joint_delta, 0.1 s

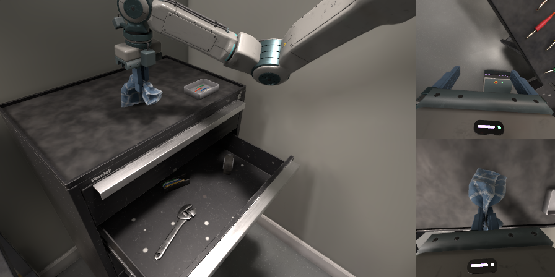R joints 22 39 92 36 -109 43, 562 -519 408, 7 -7 -100, -68 -73 0, 8. L joints 43 0 60 0 -103 0, 725 239 342, 0 0 -100, 0 -100 0, 110. Torso joints 930. Camera 435 113 715, -8 -78 -61, -100 7 5

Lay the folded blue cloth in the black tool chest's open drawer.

R476516527511497454501 L500500501500500500500
